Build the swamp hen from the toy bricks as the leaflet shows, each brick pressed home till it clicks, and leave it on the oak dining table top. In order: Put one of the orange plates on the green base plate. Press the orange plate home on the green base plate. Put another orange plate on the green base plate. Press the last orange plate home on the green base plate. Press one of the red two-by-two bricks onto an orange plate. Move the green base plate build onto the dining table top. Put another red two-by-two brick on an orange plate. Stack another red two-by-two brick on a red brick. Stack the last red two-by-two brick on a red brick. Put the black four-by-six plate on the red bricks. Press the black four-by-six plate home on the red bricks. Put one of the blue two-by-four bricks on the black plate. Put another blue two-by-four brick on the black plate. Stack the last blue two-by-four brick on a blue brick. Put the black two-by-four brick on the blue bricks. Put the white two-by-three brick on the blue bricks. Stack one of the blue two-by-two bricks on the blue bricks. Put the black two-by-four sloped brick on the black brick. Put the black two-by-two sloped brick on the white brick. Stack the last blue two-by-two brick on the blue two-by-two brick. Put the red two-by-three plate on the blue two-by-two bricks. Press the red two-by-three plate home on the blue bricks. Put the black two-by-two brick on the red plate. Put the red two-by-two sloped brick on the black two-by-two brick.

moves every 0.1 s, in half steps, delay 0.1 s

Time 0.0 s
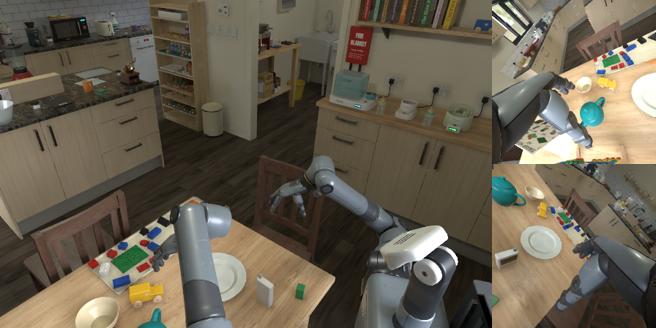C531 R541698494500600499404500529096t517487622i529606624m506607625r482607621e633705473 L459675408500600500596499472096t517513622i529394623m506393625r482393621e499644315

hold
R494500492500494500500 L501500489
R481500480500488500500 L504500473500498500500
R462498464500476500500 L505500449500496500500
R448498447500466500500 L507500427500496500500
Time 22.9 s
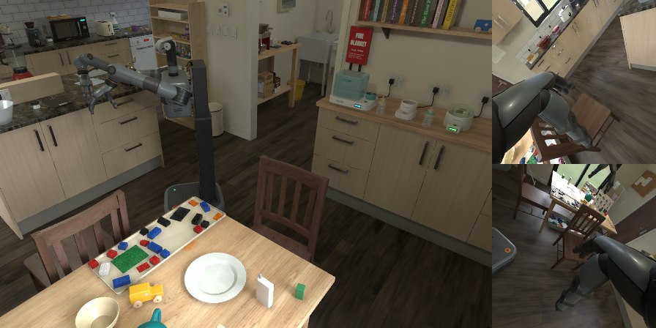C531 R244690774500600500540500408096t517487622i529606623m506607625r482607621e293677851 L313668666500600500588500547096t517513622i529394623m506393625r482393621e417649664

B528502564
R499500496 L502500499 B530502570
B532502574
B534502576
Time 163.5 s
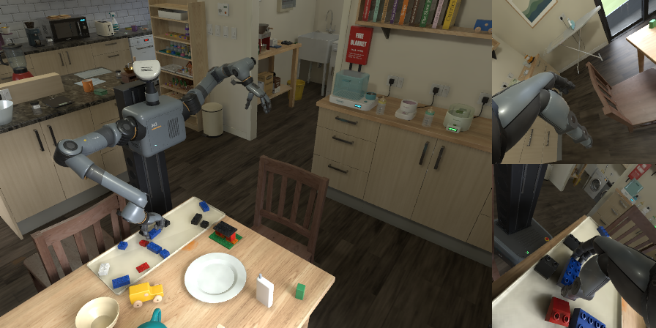C531 R393770541499600500551500586058t516510623i527584625m506584625r487540564e322666543 L516668669500600500409500541096t517513622i529394623m506393625r482393621e455649754

R498472501r500500497
R498464501t505542489r500500497
R500462500r500500497
R501476502
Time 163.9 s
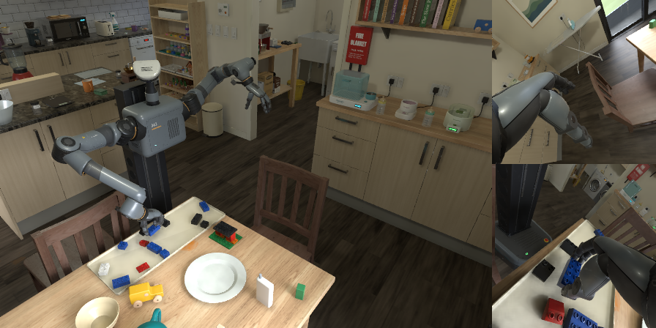C531 R393764541500600500551500586057t516510624i527583625m506583625r487540561e320663545 L516668669500600500409500541096t517513622i529394623m506393625r482393621e455649754

R500492500r500501497
hold
hold
R516496500t506542489m500478494r500501499
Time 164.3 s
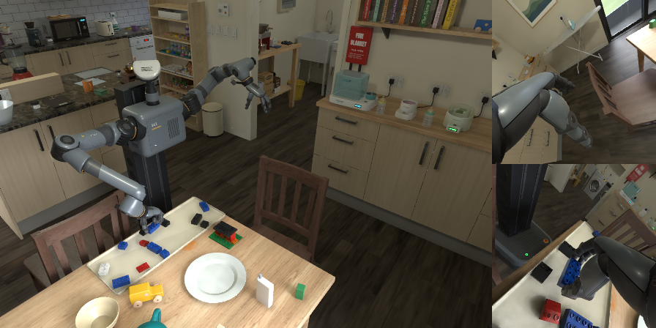C531 R393762541500600500551500586057t516510624i527583625m506584625r487541558e319661546 L516668669500600500409500541096t517513622i529394623m506393625r482393621e455649754

R535490502
R558484501500502500500
R575480500498504501500
R589476501500506500500e551514476
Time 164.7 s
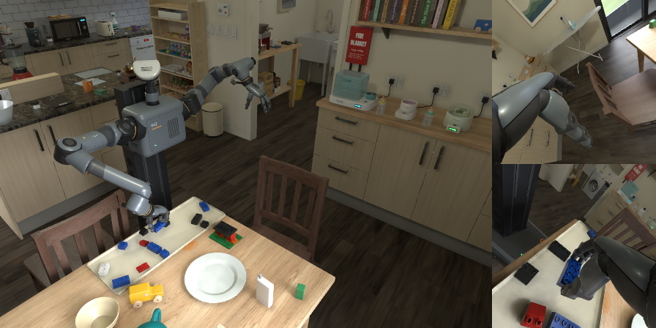C531 R403759541499600500552500586057t517510624i527583625m506583625r487542557e322663544 L516668669500600500409500541096t517513622i529394623m506393625r482393621e455649754

R595474502500506500500e558516476
R598474502500504500500
R599478504500504500500
R601482502499506498500
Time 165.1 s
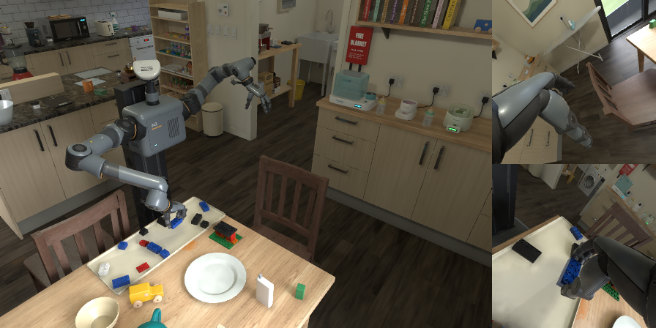C531 R426753542499600501555500583057t517510624i527583625m506583625r487542557e338669537 L516668669500600500409500541096t517513622i529394623m506393625r482393621e455649754

R601484502499506498500
R601490502499506498500
R601494502e586520497
R602496501499504498500e588518503
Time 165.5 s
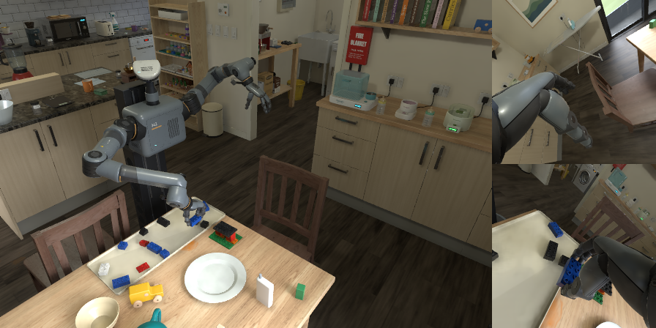C531 R446751542499600500558501581057t517510624i527583625m506583625r487542557e351673535 L516668669500600500409500541096t517513622i529394623m506393625r482393621e455649754

R601498502499506498500e587516508
R591502503499506498500e578516513
R578504503500506500500e571516517
R550512500
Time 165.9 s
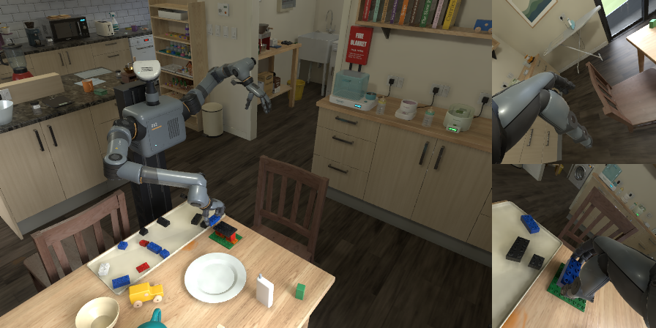C531 R466751542499600500561501579057t517510624i527583625m506583625r487542557e370677537 L516668669500600500409500541096t517513622i529394623m506393625r482393621e455649754

R523520499
R506516498
hold
R500500500
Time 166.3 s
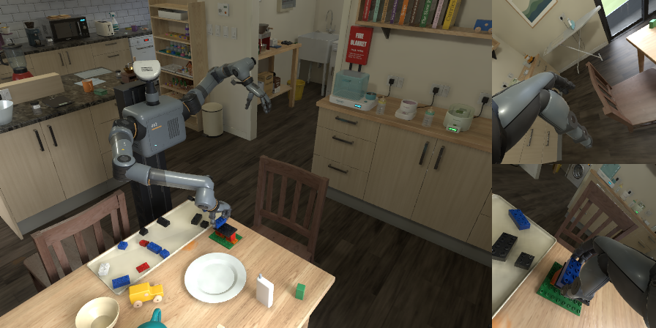C531 R472754542498600500562501579057t517510624i527583625m506583625r487542557e377680539 L516668669500600500409500541096t517513622i529394623m506393625r482393621e455649754

hold
hold
R500506500499498498500
R501510502499496498500
R501510502
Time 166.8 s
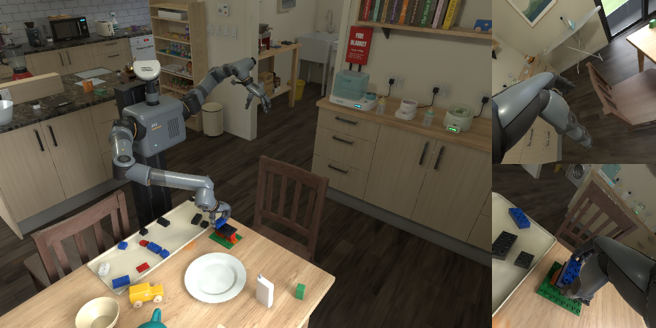C531 R472755542499600500561501579057t517510624i527583625m506583625r487542557e377681539 L516668669500600500409500541096t517513622i529394623m506393625r482393621e455649754

R500508500
R500506500
hold
hold
hold
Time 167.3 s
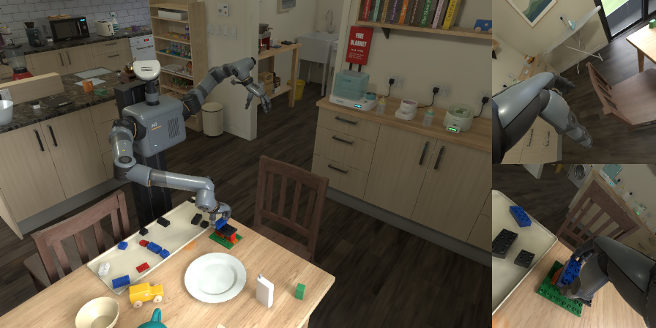C531 R472757543499600499561501580057t517510624i527583625m506583625r487542557e378682540 L516668669500600500409500541096t517513622i529394623m506393625r482393621e455649754

hold
R501502502
hold
R503502500t503542489m500479495r500501499
R503504500
R501506502
R500512500
R500520500501498502500
